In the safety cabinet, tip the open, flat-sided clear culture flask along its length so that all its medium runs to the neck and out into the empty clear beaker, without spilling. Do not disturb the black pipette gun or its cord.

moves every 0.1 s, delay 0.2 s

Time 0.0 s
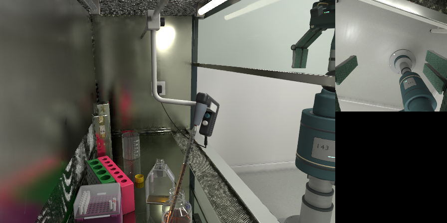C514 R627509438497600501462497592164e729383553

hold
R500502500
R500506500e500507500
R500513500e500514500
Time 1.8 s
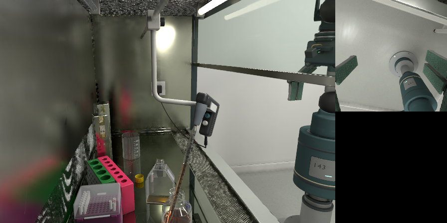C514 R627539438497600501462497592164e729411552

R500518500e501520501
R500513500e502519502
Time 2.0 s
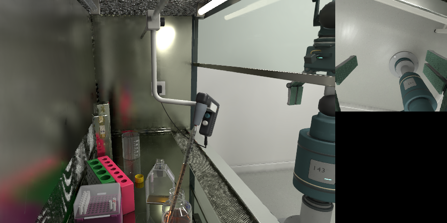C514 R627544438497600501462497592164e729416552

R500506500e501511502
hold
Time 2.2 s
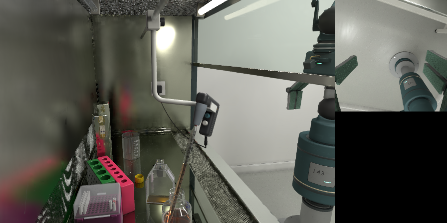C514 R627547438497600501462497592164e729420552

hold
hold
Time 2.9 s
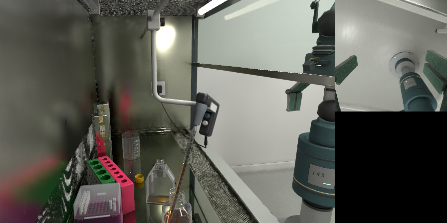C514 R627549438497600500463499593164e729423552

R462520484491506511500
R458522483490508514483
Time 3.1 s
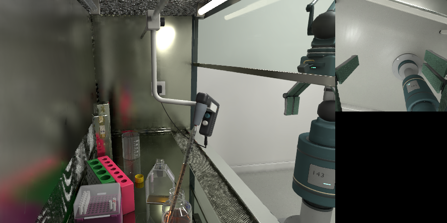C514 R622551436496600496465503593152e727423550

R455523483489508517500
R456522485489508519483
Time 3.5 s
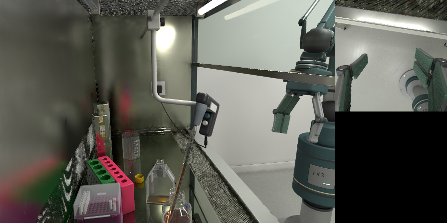C514 R604561429477596484473510596122e722423545

R463518488493508521500
R462518488494508521491
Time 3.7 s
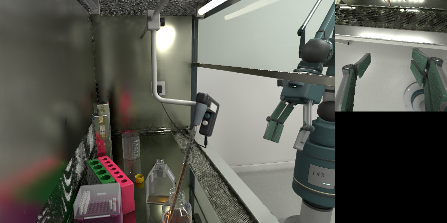C514 R594566426463591479478513597107e719423542

R464517489495508521500
R465517489497509521495
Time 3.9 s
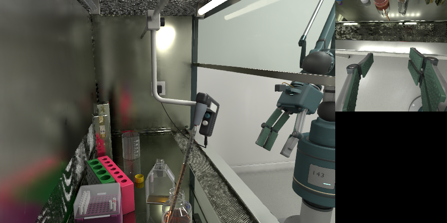C514 R586570424449583478482515597095e715424538

R466517489498509520500
R466516489499508519496
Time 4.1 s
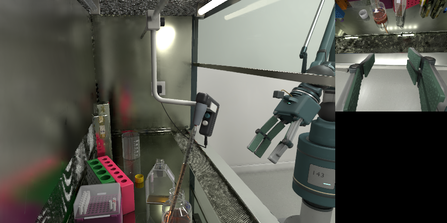C514 R577574421436574478485516598088e710425531

R469515491501508518500
R471514492501509517500
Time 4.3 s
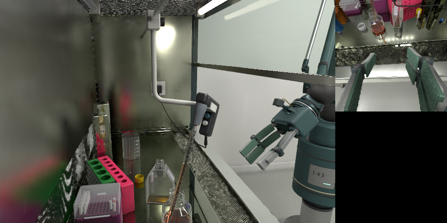C514 R569578419424563482489515598083e702428521

R472514491502509517496
R473513491503508516500
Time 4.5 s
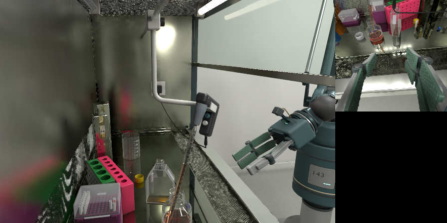C514 R562581417416552487493513599079e694432510

R473513492503508515497
R473513493503509515500
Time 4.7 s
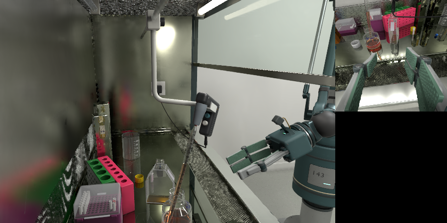C514 R556584416409541493497512599075e686438499

R474514491504509515500
R476512492504509514500
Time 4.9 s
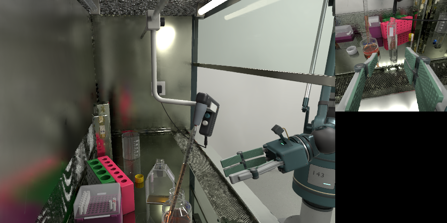C514 R550587415405530499501509600072e679445488

R479510493504508512500
R484507496504505508500
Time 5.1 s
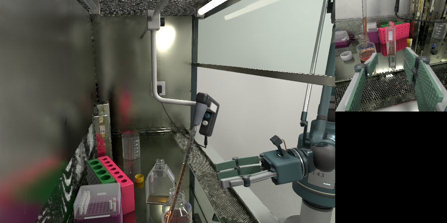C514 R544590413402519505507506600072e671454478

R488504499504502503500
R493502501503500500500
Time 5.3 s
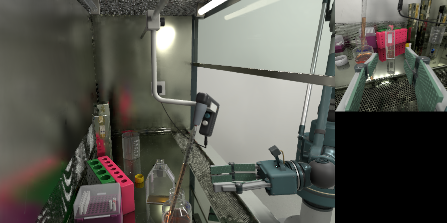C514 R539593412401510512512504599072e666462470

hold
hold
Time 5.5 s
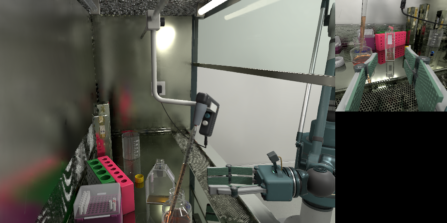C514 R536594411401507514514501599072e663466468

R494500500
R487501501
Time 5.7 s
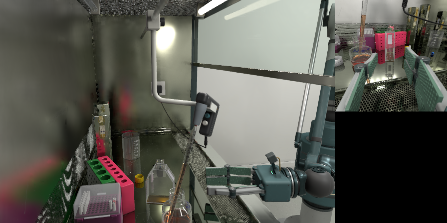C514 R536594411401507514514500599072e663466468

R478503502500499500500
R472504502500498500500
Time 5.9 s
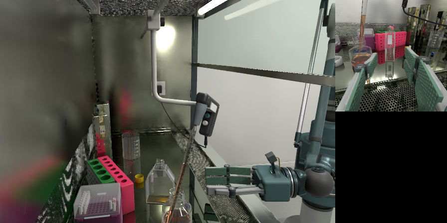C514 R535594412401507514514500599072e662466468

R467505502500498500500
R466505503500498500500
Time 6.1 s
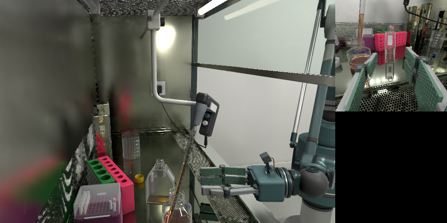C514 R530594412401507513513500599072e660467469

R468504502500498500500
R471503502
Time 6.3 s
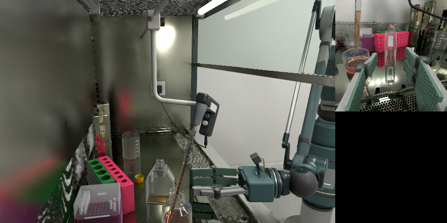C514 R523595413401507512512500599072e656469470

R475503502
R478502502
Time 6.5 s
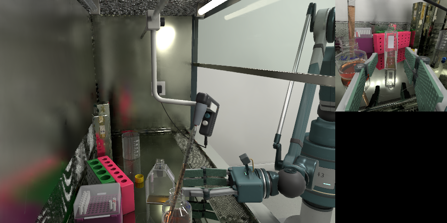C514 R515596413401507511511500599072e652471471

R483501501
R487501501
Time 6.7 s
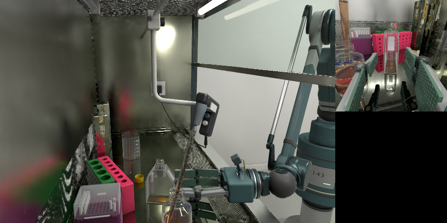C514 R509597414401507511511500599072e649472471

R491501501
R495501501
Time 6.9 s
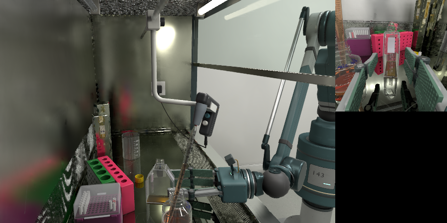C514 R505597415401507511511500599072e647474472

R498501500
hold
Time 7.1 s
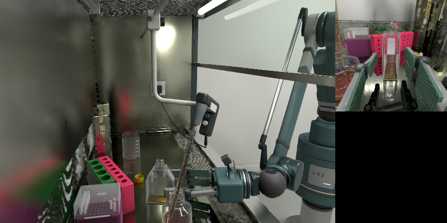C514 R503598415401507511511500599072e646474472

R500500500500500500462
hold
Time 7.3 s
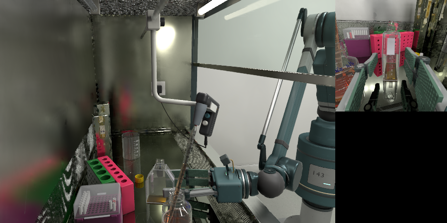C514 R502598415401507510510500599072e646474472

hold
hold
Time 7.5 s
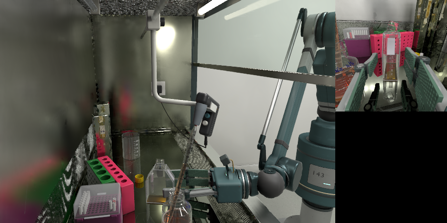C514 R502598415401507510510500599072e646474472

hold
hold
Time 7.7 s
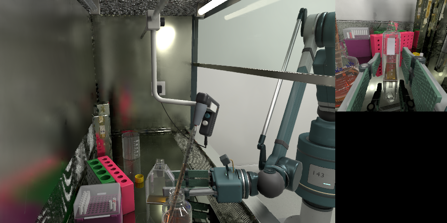C514 R502598415401507510510500599048e646474472

hold
R500500500500500500494
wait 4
R503496499
R507491499
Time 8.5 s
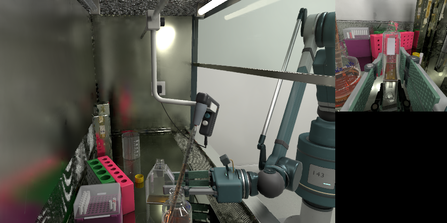C514 R502598415401507510510500599039e646474472

R515490496500499500500
R523492493501497501500
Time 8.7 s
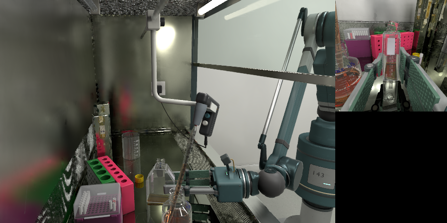C514 R503596415401507510510500599039e646474472

R533494489501496501500
R542496486501496501500
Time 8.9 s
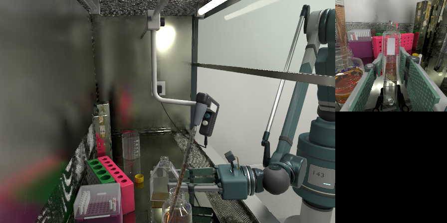C514 R507594413401507509509500600039e649471473

R548495485500495501500
R550494488499495500500
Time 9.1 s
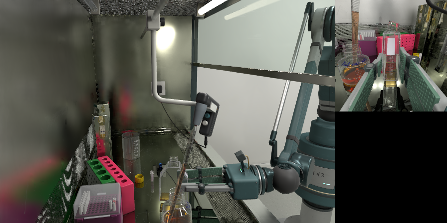C514 R515593410400506506505499600039e652469473

R552491493498495500500
R552488499497495500500
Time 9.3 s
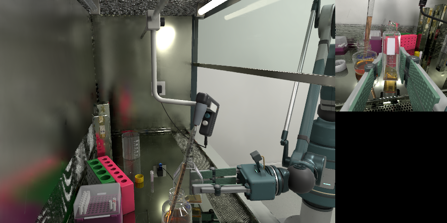C514 R526592407400505502502499600039e657467471

R548484509494496500500
R543480520491497500500
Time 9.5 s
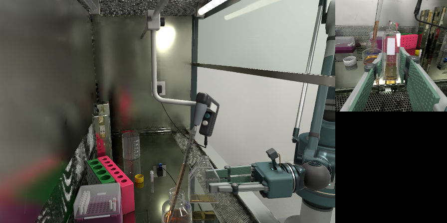C514 R538590405400505498498501600039e663463471

R534476529488498500500
R525472537487499499500
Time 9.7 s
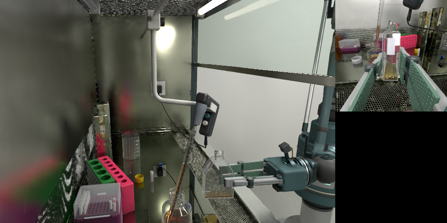C514 R549586408400505494495507600039e669458474

R516469541486500498500
R508467543486500498500
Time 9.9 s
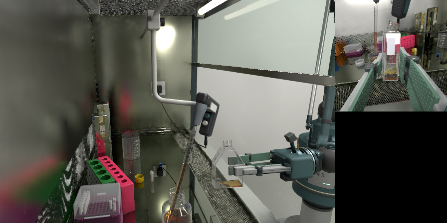C514 R556581415400505492493516598039e675451480

R499466542486500498500
R493466541486500498500
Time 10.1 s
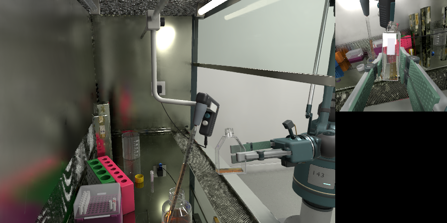C514 R559574424401507491493527596039e681444489

R486466539486500498500
R480467538486500497500
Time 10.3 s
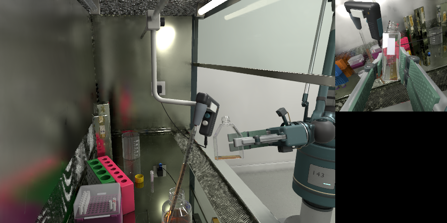C514 R559566433401509490494537593039e686437501

R473471536486499496500
R468476534486499496500
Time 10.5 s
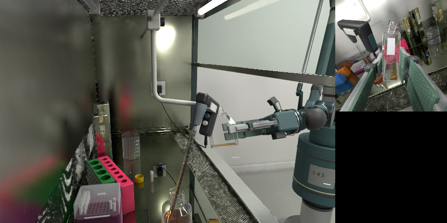C514 R555558442401511489495548588039e692432513

R461483532487500495500
R457490529489500493500
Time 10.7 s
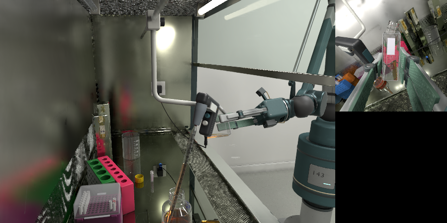C514 R549552450402514486497557582039e698428524

R454499526490499492500
R454504523491499492500
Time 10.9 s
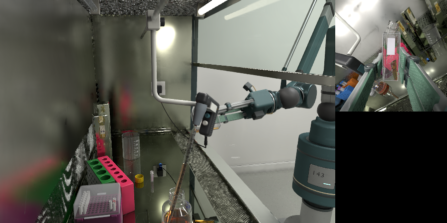C514 R541549457403518484499565576039e701426531

R454508519493499492500
R457509516494499492500
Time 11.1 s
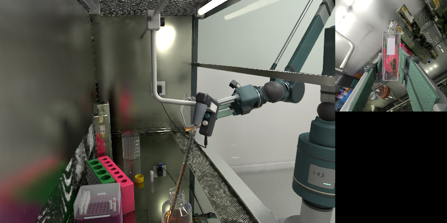C514 R531549463404522481502571570039e700426534

R458511514495498492500
R458512514495498493500
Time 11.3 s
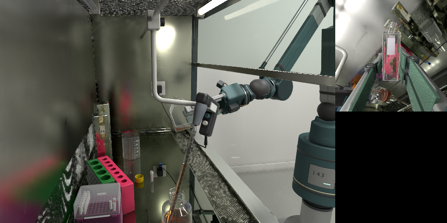C514 R521551467406527478506575566039e696427535

R456513514495498495500
R455515513495497496500
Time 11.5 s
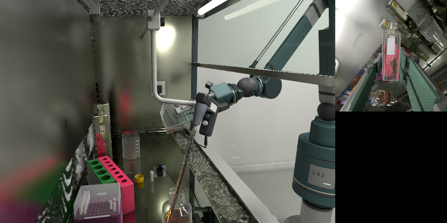C514 R512553471408531475509577563039e691428535

R455515514494496497500
R455514514494496498500
